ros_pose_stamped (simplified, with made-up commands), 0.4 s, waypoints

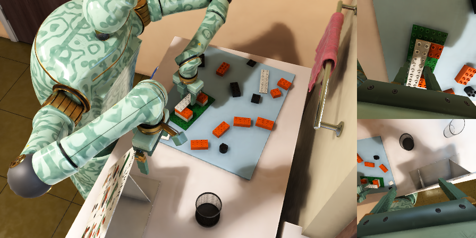R 442 -266 1051, 0 0 -100, 0 -100 0, 110. L 370 147 749, -1 1 -100, 96 -30 -1, 40. Base. Camera 701 -678 1868, -24 53 -82, 92 38 -2
right_pose: {position: {x: 0.4422, y: -0.2662, z: 1.0514}, orientation: {x: 1.000, y: 0.000, z: -0.001, w: 0.000}}
right_gripper: {position: 0.1100}
left_pose: {position: {x: 0.3700, y: 0.1469, z: 0.7489}, orientation: {x: -0.805, y: -0.593, z: 0.002, w: 0.004}}
left_gripper: {position: 0.0398}
base: {forward: 0.0000, left: 0.0000, turn_left: 0.000}

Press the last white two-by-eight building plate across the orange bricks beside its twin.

right_pose: {position: {x: 0.4421, y: -0.2659, z: 1.0515}, orientation: {x: 1.000, y: 0.000, z: 0.000, w: 0.000}}
left_pose: {position: {x: 0.3805, y: 0.1574, z: 0.7691}, orientation: {x: -0.800, y: -0.600, z: 0.003, w: 0.005}}
base: {forward: 0.0001, left: 0.0000, turn_left: 0.000}
